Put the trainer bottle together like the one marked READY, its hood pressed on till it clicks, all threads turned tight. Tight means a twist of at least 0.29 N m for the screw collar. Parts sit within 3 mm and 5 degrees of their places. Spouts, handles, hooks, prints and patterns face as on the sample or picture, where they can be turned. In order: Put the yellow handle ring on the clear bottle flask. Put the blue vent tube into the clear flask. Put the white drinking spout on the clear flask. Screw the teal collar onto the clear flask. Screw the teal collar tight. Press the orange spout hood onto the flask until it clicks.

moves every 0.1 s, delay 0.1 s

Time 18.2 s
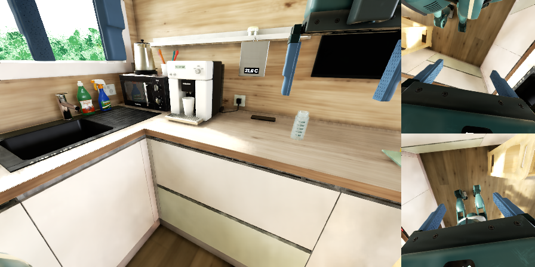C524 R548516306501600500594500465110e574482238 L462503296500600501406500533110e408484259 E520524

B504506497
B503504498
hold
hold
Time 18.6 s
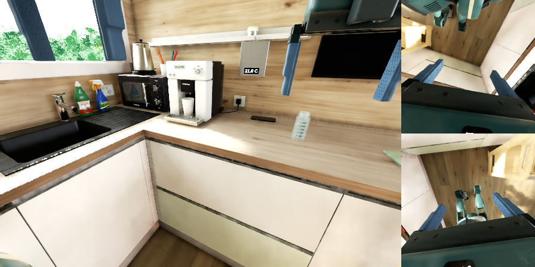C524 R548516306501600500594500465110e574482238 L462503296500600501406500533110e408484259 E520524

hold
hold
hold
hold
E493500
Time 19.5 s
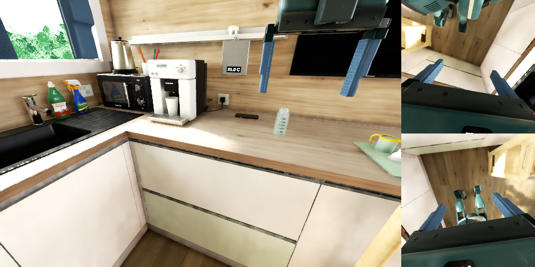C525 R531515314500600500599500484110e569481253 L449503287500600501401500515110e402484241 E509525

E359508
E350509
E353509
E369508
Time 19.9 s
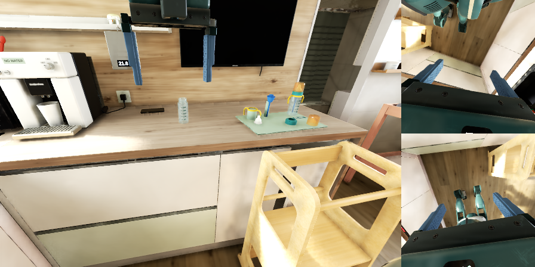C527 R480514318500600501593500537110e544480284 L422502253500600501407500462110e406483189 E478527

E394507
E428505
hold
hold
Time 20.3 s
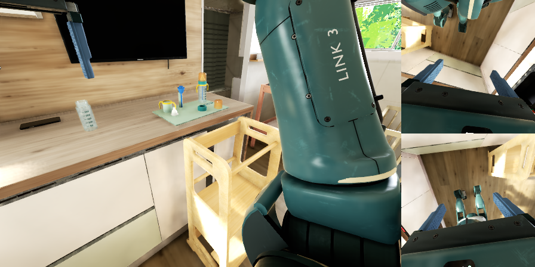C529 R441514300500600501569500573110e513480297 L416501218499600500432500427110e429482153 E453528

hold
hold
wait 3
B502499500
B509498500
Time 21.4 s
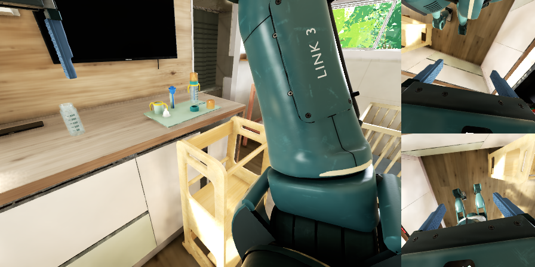C529 R438513298500600501566500575110e510479298 L417501215499600500435500424110e431482151 E451529

B554489499
B560488499
B564488499
B568488499
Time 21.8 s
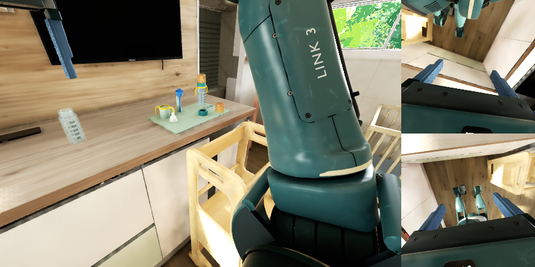C529 R438514298500600501566500575110e508479301 L417501215499600500435500424110e429482154 E451529

B568487499
B567487499
B565487499
B562488499
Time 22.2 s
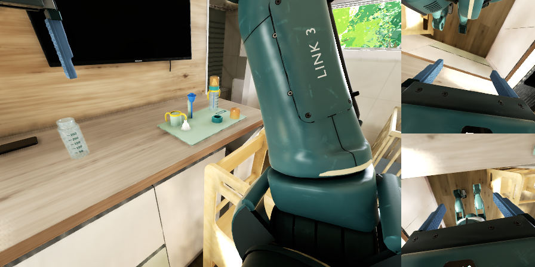C529 R438514298500600501566500575110e509479300 L417501215499600500435500424110e429482153 E451529

B557489499
B550491499
B543492499
B535493500
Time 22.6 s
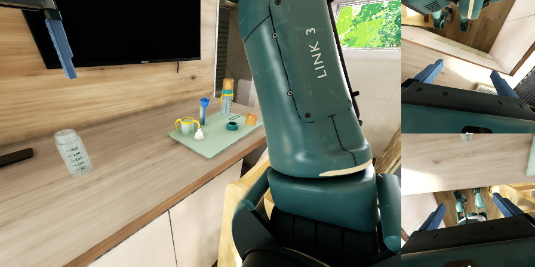C529 R438514298500600500566500575110e511479297 L417501215499600500435500424110e432482150 E451529

B525495500
B514497500
hold
hold
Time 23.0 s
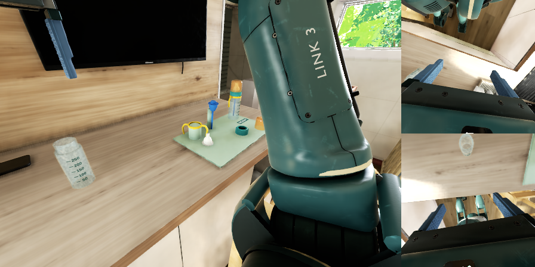C529 R438514298500600500566500575110e511479298 L417501215499600500435500424110e432482150 E451529

hold
hold
hold
hold
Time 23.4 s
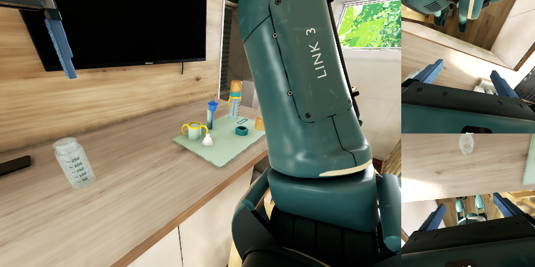C529 R438514298500600501566500575110e511479298 L417501215499600500435500424110e431482151 E451529

hold
hold
L499501500502499499500
L498501499504498499500
L496502498506497498500e502504491
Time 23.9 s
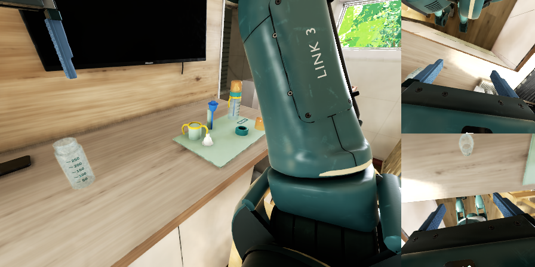C529 R438514298500600501566500575110e511479298 L416501215500600502435502424110e431482150 E451529

L494502498508495497500e504505488
L493503497510494496500e502508484
L492503497513493495500e501511481
L490503497515492493500e501514478
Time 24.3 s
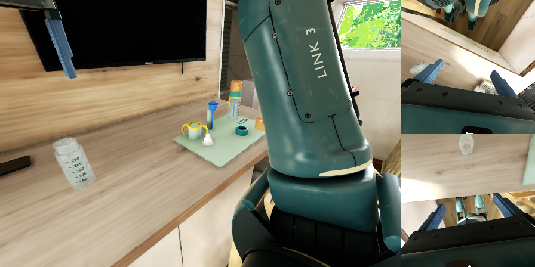C529 R438514298500600501566500575110e511479298 L414502214504599515442515420110e432485145 E451529

L489503498517491492500e501516476
L487504498519490491500e500519475
L486504499521490489500e500523474
L485503500522489488500e498526474
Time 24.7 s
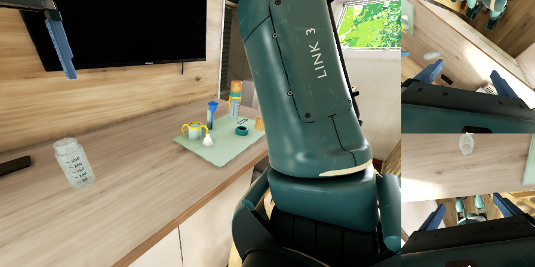C529 R438514298500600501566500575110e511479298 L409504213513590542456543421110e432492135 E451529

L484502501524489486500e496529474
L483501502525489484500e495532475
L481500504525490483500e493535478
L480500507525490481500e490536482
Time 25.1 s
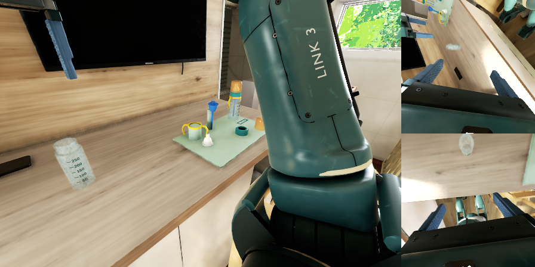C529 R438514298500600501566500575110e511480298 L401505214522561576485579441110e430508122 E451529

L480500509525491479500e488538484
L480500511524492477500e486538488
L480500514523493476500e483539492
L481501518521494474500e481538496
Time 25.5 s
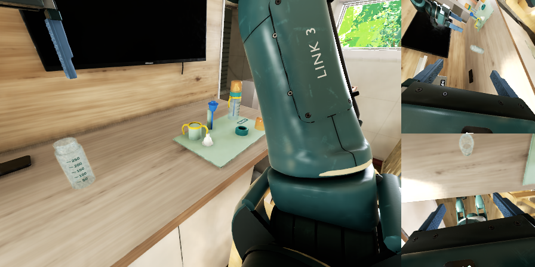C529 R438514298500600501566500575110e511479298 L393504219526522594520594473110e424524117 E451529

L482503522519495473500e479536501
L484505526516496473500e478533505
L487507530513498472500e476531509
L491509533510500473500e476525512
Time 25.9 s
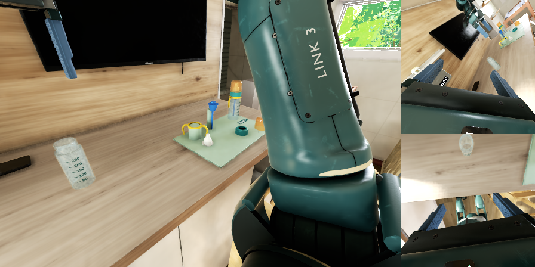C529 R438514298500600501566500575110e511479298 L386506230523488597558582497110e414539119 E451529

L495512536507500473500e475521515
L499514539504501474500e476517518
L505516541501502476500
L508519541498502477500
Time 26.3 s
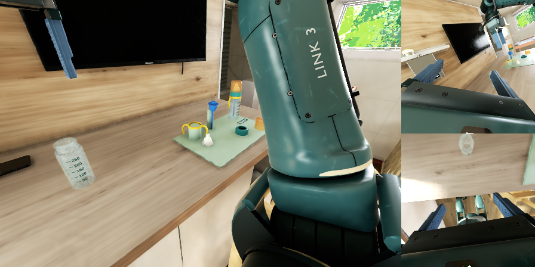C529 R438513298500600501566500575110e511479298 L386511246517473595584554500110e403546127 E451529

Re500500501 L512521540496502480500e480504522
L516523538493502482500e482499522
Re500500501 L520525538491502483500e482496523
L520528535490502485500e485496522
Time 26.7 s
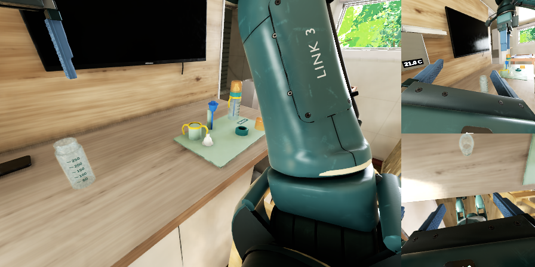C529 R438514298500600501566500575110e511480298 L392520263513478597596529494110e395547136 E451529

Re500500499 L518526527490501488500e487494519
L518525523490501491500
L518524519490500493500
L515522516491500494500
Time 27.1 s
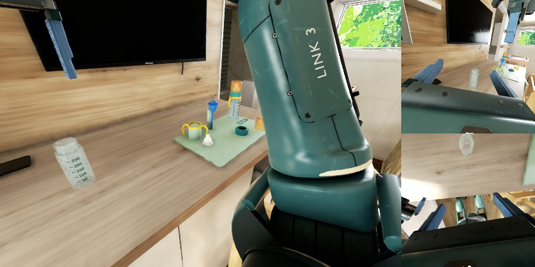C529 R438514298500600501566500575110e511479298 L400531273512490599599513489110e390545144 E451529

L513519512492500495500
L510516509493500496500
L508512506495500498500
L506509504496500499500
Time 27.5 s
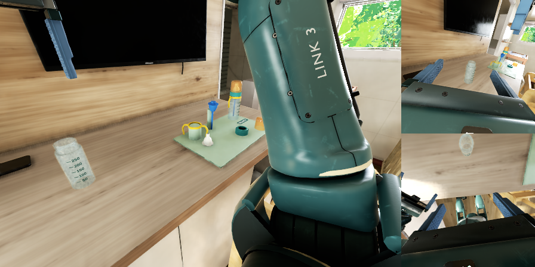C529 R438514298500600501566500575110e511479298 L404538277512499599599506488110e388542148 E451529

hold
hold
hold
R508507513500508500500e509504513 L503511511499499499500
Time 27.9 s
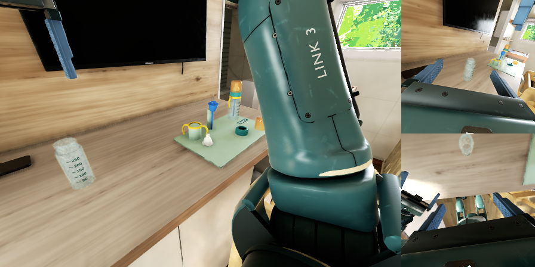C529 R438514298500600501566500575110e511479298 L405539277511501599599506489110e388541148 E451529

R516513525500516500460e517508526 L507522522497499499500
R519516533500519500500e520511532 L510529531495499499500e485520536
R519515532500519500500e520510528 L511531534495498499500e487521540
R519516530500519500500e519512525 L511534534495498498500
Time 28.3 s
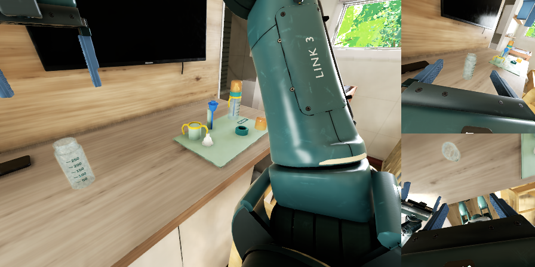C529 R444519309500600501581500559091e516482306 L408548287510506599599504490110e384546157 E451529

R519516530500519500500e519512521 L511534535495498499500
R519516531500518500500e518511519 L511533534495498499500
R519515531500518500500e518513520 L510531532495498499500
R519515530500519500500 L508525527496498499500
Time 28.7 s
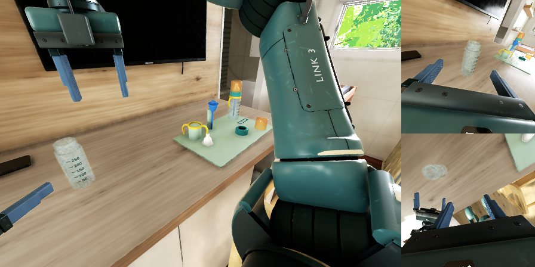C529 R454526323500600501595500531070e527489318 L413564304507514599600501493110e380556180 E451529

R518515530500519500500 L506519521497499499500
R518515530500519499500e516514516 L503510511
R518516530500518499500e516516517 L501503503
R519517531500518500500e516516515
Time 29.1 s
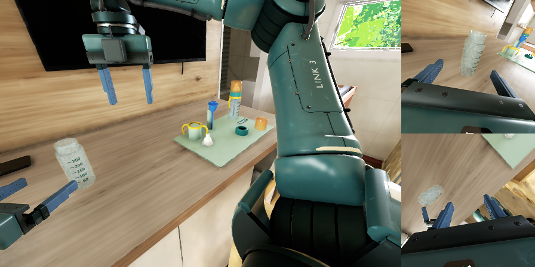C529 R462533336500600500600500503070e534495325 L415569309506516599600500494110e380559187 E451529

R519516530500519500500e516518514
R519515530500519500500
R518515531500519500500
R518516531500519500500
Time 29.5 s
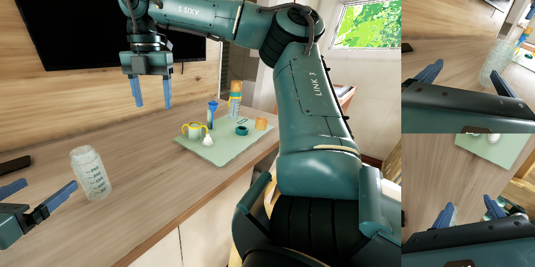C529 R470540349500600500597500476070e540501330 L415569309506516598600500494110e380559186 E451529

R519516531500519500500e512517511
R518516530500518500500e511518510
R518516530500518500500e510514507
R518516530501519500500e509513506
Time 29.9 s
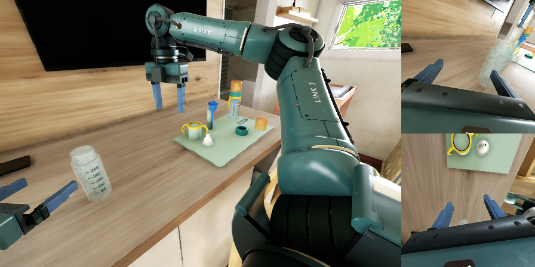C529 R476546361500600500588500453070e544507333 L415569309506516598600500494110e380559186 E451529

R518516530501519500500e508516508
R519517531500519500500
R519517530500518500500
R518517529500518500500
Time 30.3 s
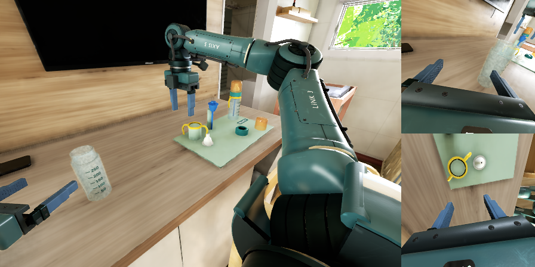C529 R485553374500600500572500430070e548513336 L415569309506516598600500494110e380559186 E451529

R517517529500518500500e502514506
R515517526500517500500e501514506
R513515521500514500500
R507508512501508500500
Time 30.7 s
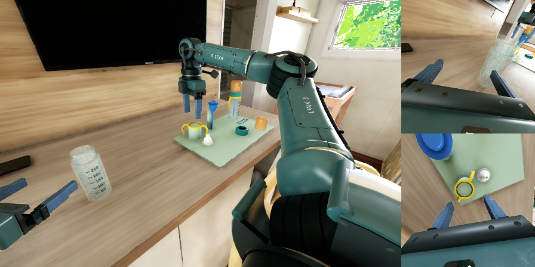C529 R492560385500600499552500414070e549518338 L415569309506516598600500494110e380559186 E451529

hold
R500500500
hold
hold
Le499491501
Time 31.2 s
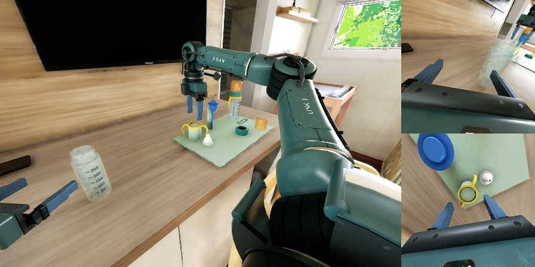C529 R493562387500600500548500412070e549519339 L415569309506516598600500494110e380559187 E451529

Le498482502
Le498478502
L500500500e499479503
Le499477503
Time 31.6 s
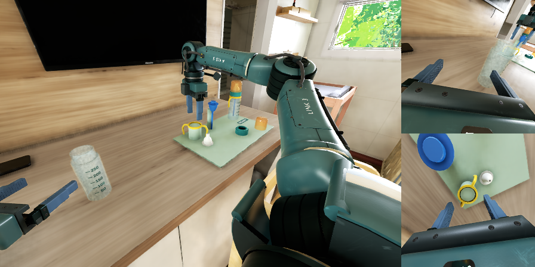C529 R493562387500600500548500412070e549519339 L415569309506516599600500494110e380551187 E451529

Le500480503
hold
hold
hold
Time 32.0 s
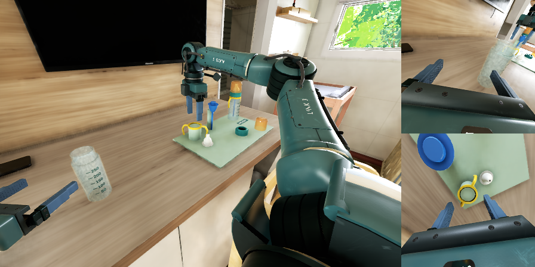C529 R493562387500600500548500412070e549520339 L415569309506516599600500494110e380546188 E451529

L513498493500497500500
L526497486500493500500
L536497482500491501500
L537497482500491501500
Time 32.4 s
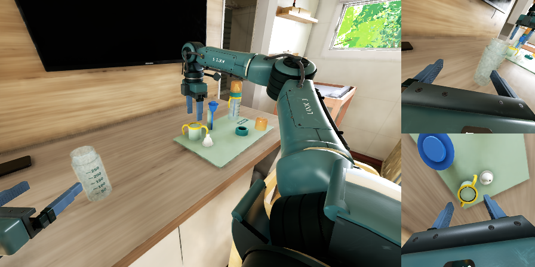C529 R493562387500600500548500412070e549520339 L420569306502516599600499499110e380546189 E451529

L533499486500492500500
L525501492500493500500
L514502497
hold
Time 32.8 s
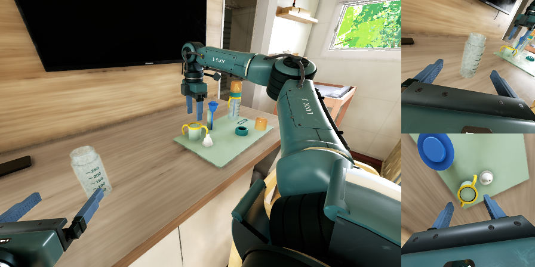C529 R493562387500600500548500412070e549520339 L433568300490516598599500510110e381547200 E451529

hold
hold
R500508501 L498509518500500500476
R500516501 L497517536500500500462
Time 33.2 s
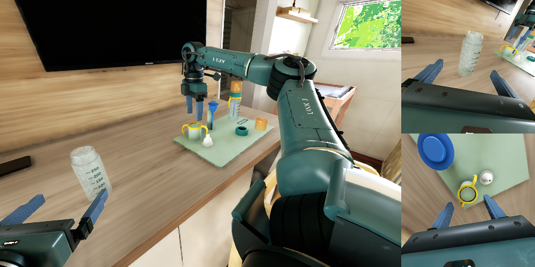C529 R493563388500600501548501412070e549520339 L434570303489516598599500512108e382548203 E451529

R500520501e502511504 L496516543
R500518500e502513504 L496509538500500500469
R500515500500500500500e502511503 L497505528e507500518
R500511500 L498503517
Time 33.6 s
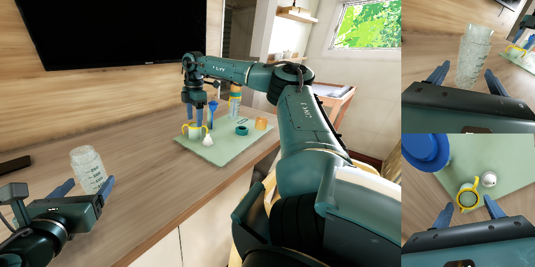C529 R493570387500600500548500412070e550523340 L433574317489516598599500512077e385551212 E451529

R500506500 L499501508
hold
hold
R500500500500500500480 L500500500500500500473
hold
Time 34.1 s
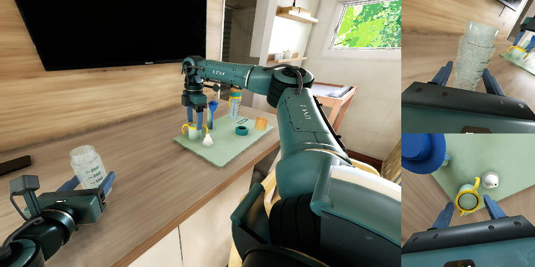C529 R493572388500600500548500412070e551525340 L433574321489516598599500511068e387550215 E451529

hold
hold
R500497500500499500500 L500498500
R500484499500495500500 L499486499500501500500
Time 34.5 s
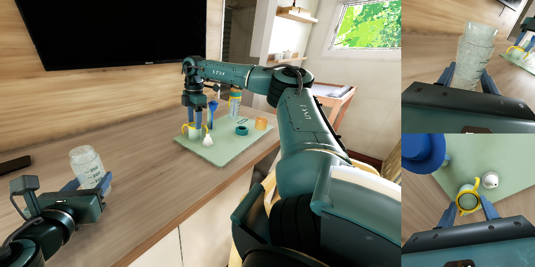C529 R493572388500600500548500412055e551525340 L433574321489516598599500511055e387550215 E451529

R498469497500490500500 L501474501500502500500
R493458491500487500500 L512476511500503500500
R489455484500485500500 L525486524500503500500
R484457478500484499500 L533497532501503500500
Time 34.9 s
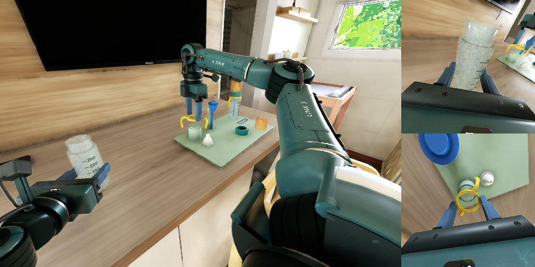C529 R491561386500600500558500419055e549521340 L434567322491516598600500509055e387545216 E451529

R480460473500483499500 L535504533501503500500
R476465469500484500500e486480493 L533508530500503500500
R475469465500484500500e487480492 L531511528500503500500
R474474463499484500500e486483493 L524514521
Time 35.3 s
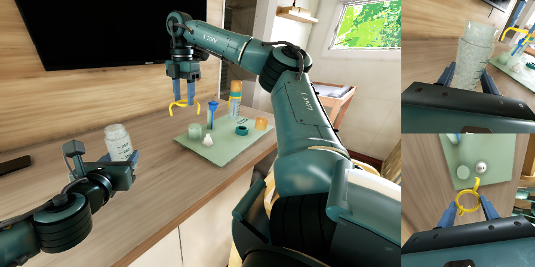C529 R482542373500600500578500437055e542511336 L450568337496516599600500504055e399547234 E451529

R471478461499483500500 L515516513500502500500
R470484460500484500500 L506514506
R470489459500484500500 L502511501
R470497458499484500500
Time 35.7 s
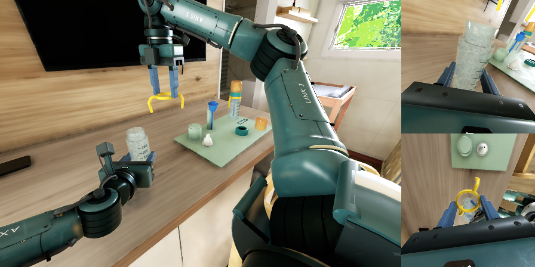C529 R470533356501600501591500458055e535506334 L456574342498516599600500502055e403552238 E451529

R470507460499484500500e484494495 L500502500
R475522467500484501500
R482533476500485501500
R491535488499488500500
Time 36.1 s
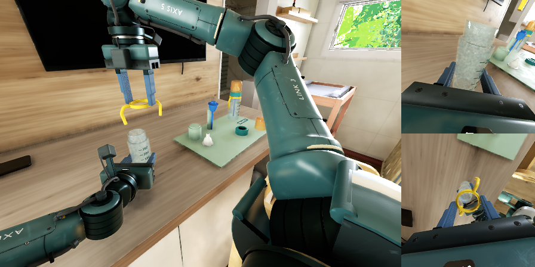C529 R459537342501600501598500478055e530505333 L456574342498516599600500502055e403552238 E451529

R497529496499491500500
R500517500500495500500
R500506500500498500500
hold
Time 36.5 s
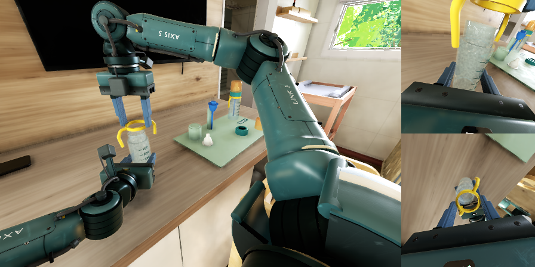C529 R457548338500600500600500492055e530509336 L456574342498516599600500502055e403552238 E451529

hold
R497507502
R494514503
R495517503
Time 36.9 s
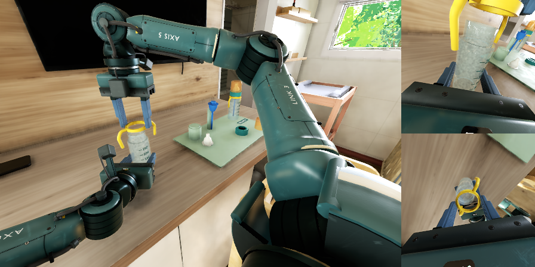C529 R456551339501600500600499492055e529510337 L456574342498516599600500502055e403552238 E451529

R498516501500500501500
R500515500
R500513500e502501501
R500508500
